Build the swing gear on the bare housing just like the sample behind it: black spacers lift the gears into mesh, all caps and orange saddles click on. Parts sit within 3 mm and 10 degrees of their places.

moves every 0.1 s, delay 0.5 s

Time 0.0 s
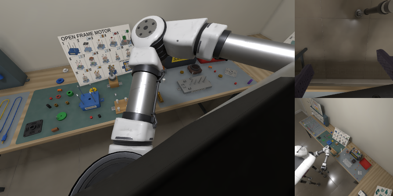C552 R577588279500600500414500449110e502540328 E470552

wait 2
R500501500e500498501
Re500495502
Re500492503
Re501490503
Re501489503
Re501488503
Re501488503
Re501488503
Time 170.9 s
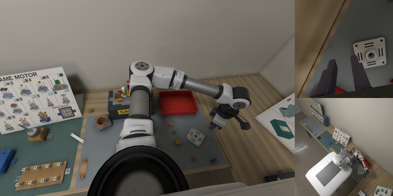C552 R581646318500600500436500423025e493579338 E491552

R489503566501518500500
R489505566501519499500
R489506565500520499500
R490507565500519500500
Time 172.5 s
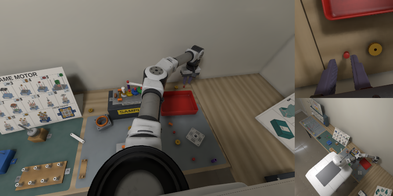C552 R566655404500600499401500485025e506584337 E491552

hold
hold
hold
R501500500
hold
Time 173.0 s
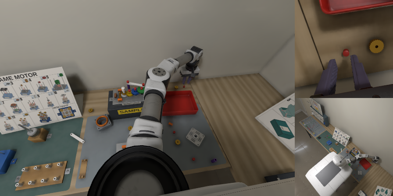C552 R566657405500600500401500486025e508585337 E491552

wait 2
R497511498
R495521497
R495524498
R498517499
R500510500
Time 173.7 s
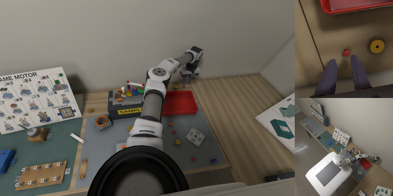C552 R566657405500600500401500486025e509585337 E491552

hold
hold
R500499500500500500475
hold
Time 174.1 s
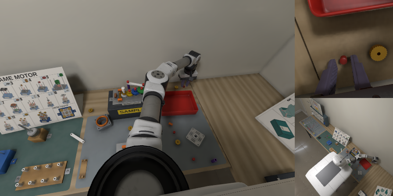C552 R564664405500600500401500486025e507588336 E491552

hold
hold
hold
hold
hold
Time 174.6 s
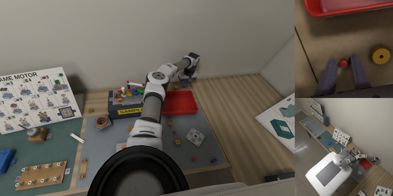C552 R564666405500600500401500486025e508589336 E491552

hold
R499487499
R496474496
R487462486
R476462474500500500500
R467468463
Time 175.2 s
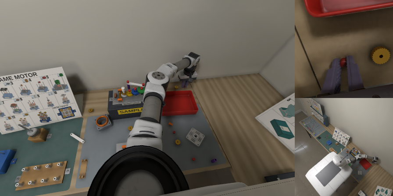C552 R564666405500600500401500486012e508589336 E491552

R463479459e436489494
R468488463
R476492472
R486495483
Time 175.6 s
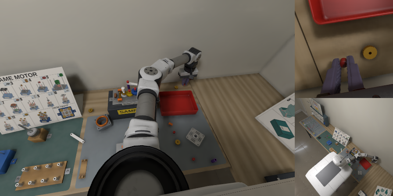C552 R561655401500600500401500486012e501584338 E491552

R492498492
R497500497
hold
hold
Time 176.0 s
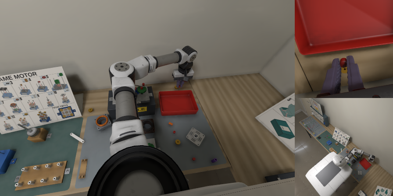C552 R549646386500600501401500486012e476578336 E491552

hold
B497501500
B488506500
B475513500
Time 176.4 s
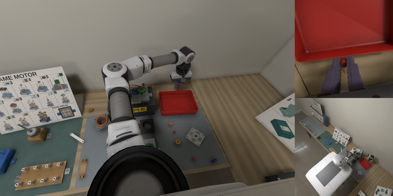C552 R546645383500600500401500486012e470577334 E491552

R499498498501500500500 B461520500
R499497498 B451525501
B445529501
B443530501
B445529500
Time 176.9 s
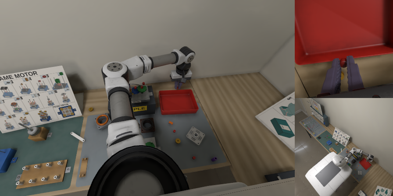C552 R545646382500600499401500485012e470577334 E491552

B450526500
B459521500
B470515501
B484508501
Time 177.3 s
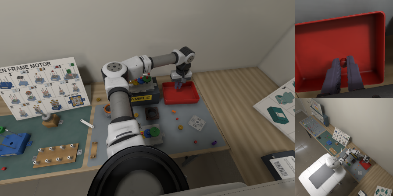C552 R545645383500600500401500486012e471577337 E491552

hold
hold
hold
hold
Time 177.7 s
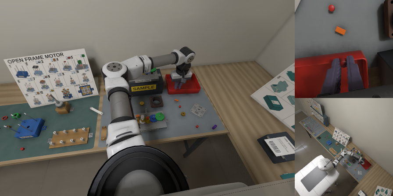C552 R546645383500600501401500485012e471577336 E491552

hold
hold
hold
hold
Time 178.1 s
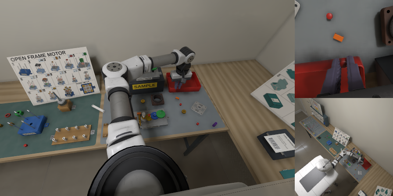C552 R545645383500600500401500485012e470577333 E491552

R499499498
R493497491
R485494483
R476491472
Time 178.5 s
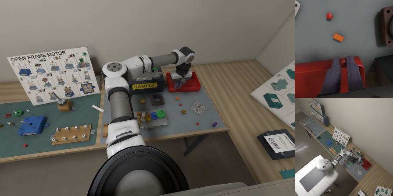C552 R546645383500600500401500485012e470577334 E491552

R469490464
R464491458
R461492454
R460496452
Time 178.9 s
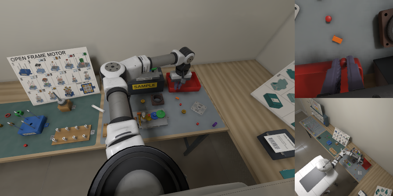C552 R544645381500600501401500485012e468576333 E491552

R460499452
R462502455499501501500
R466503459
R474504468
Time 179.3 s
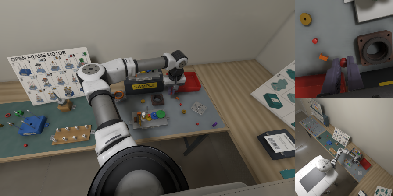C552 R531641366500600501401501485012e453573327 E491552

R482504477
R489503487
R494502493
hold
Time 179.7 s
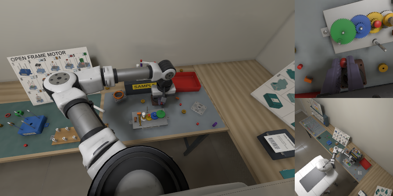C552 R516640347500600501401500486012e435571313 E491552

hold
hold
hold
hold
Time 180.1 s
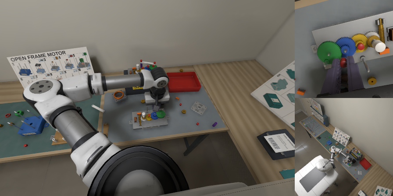C552 R509642339500600500401500486012e427571305 E491552

R499500501
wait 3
R500508497
R500515494e497512498
R499515495e498513500
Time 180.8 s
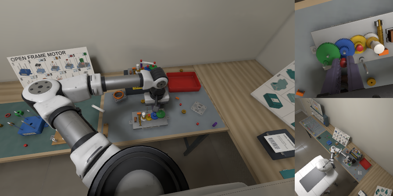C552 R509642338500600500401500486012e426571304 E491552

R499511498e498508499
R500508500e501502501
R500508500e501503501
R500507501
R500507500
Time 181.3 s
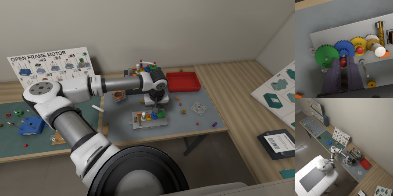C552 R509645337500600500401500486012e426573304 E491552

R500507500
R500508500
R500508500
hold
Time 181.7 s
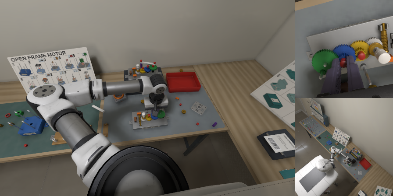C552 R509649337500600500401500486012e426575304 E491552

R500505500
R500501500
R500499500
R500497500
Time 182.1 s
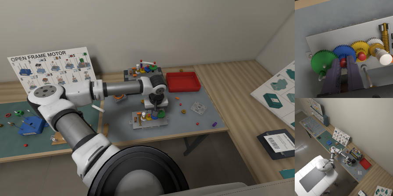C552 R509649338500600500401500486012e426576304 E491552

R500496500
hold
hold
R500498500500499500510
R500499500500499500506
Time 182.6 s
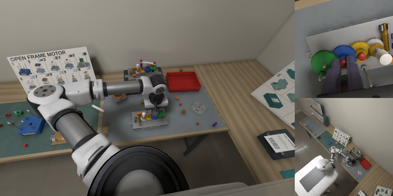C552 R509649337500600500401500486012e426575304 E491552

R500500500
R500498500
R500487500
R502475502500497500500
R510468509500488500500
R518470517500477500503
R524480522500468500500
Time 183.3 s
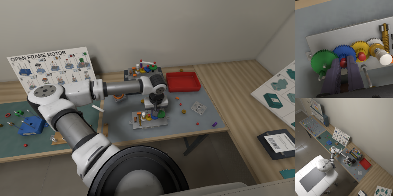C552 R509649337500600500401500486018e426575304 E491552

R524491522500464500506
R522498521500462500500
R520501519500462500504e519505518
R519504518500462500500e518505516
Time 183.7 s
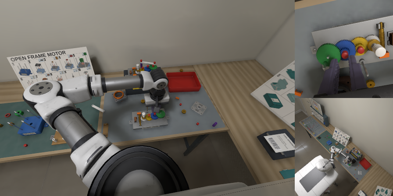C552 R510641339500600500402500479018e427571305 E491552

R519507518500462500503e517506515
R518509518500461500500
R518510517500462500503
R517511516500462500500
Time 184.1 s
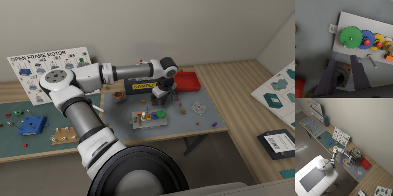C552 R519635347500600500423500436024e436568314 E491552

R518511516501462500500
R518511517501462500500
R518512518500462500500
R519512519500462499500
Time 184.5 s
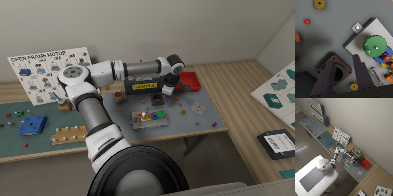C552 R527638355500600500466499406031e444571321 E491552

R521513519500462499500
R522514520501463500500
R522515521500465500500
R520518519500471500500
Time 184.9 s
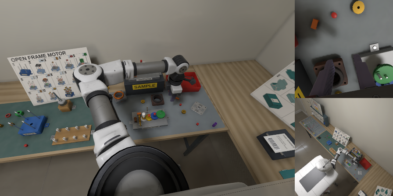C552 R534643361499600500519500402034e452573326 E491552

R516519516500478500500
R510515510501488500500
R505510505501495500500
hold
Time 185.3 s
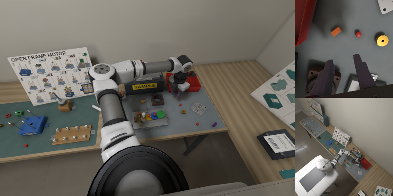C552 R542648369500600500566500425034e461577331 E491552

hold
hold
R499512500
R498523500500499500500
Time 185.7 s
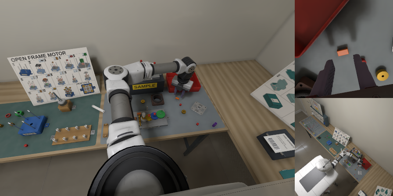C552 R548655376500600499586500449034e470581334 E491552

R499526499
R500518500
R500510500
hold
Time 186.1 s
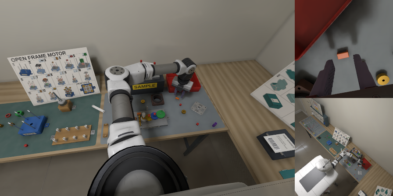C552 R549657376500600500587500450034e471581334 E491552

hold
R500499500500500500466
hold
hold
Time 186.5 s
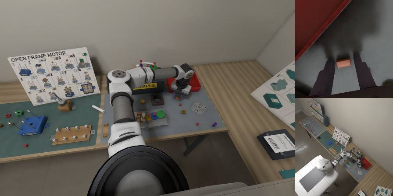C552 R548665376500600500587500451034e471586334 E491552

hold
hold
hold
hold
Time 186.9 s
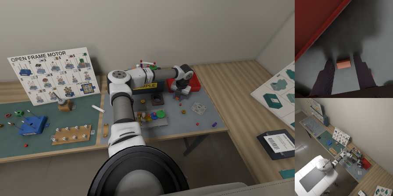C552 R548666376500600500587500451033e471586334 E491552

hold
R494490495500499500500e489498497
R486479488500497500500
R475467479500495500500
R466463472500492500500
R459464466499488500500
R454468463499485500500
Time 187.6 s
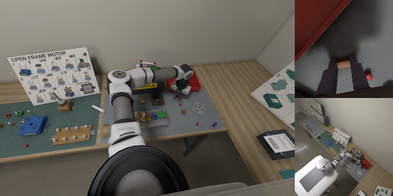C552 R548666376500600500587500451022e471586334 E491552

R451471460499483500500
R450475458499482501500
R449482457499481501500
R447488457499480501500e450493450
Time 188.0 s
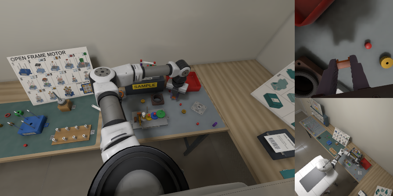C552 R538652367500600501591500459022e459579330 E491552

R446494456499481500500e452495443
R447498456499482500500e457495439
R452509459499486500500e464501440
R459520466499489500500
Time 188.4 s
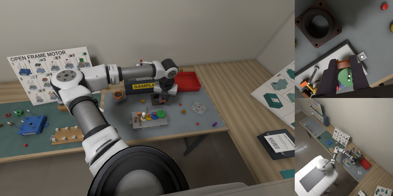C552 R519640351500600501598500481022e439571317 E491552

R474528479499494500500
R488529491
R498521498
R500512500
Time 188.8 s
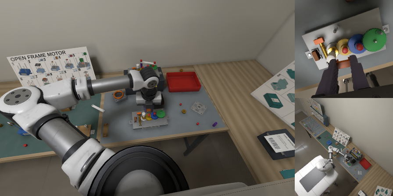C552 R498638333500600501600500507022e420568295 E491552

hold
R500501500
hold
hold
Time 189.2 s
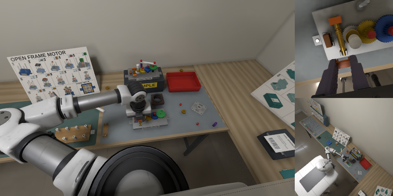C552 R489649325501600500599500514022e412573280 E491552

R500506500500499500500
R500511499
R501512499
R500509500
R500505500
hold
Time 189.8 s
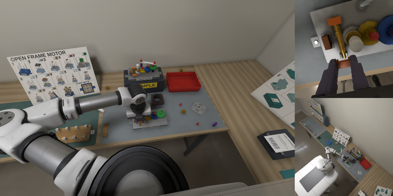C552 R489651326500600500599500514022e412574280 E491552

R500500500
hold
hold
R500502500
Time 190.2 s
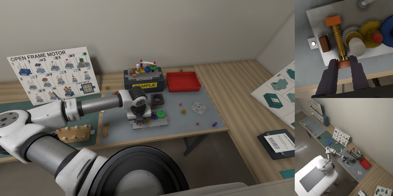C552 R489655325500600500599500515022e413576281 E491552

R500504500
R500506500
R500507500
R500509500
R500510501
R500510501
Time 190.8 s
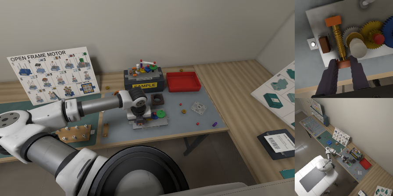C552 R489655325500600500599500515022e413577281 E491552

R500512501
R500513501
R500512501
R500506501
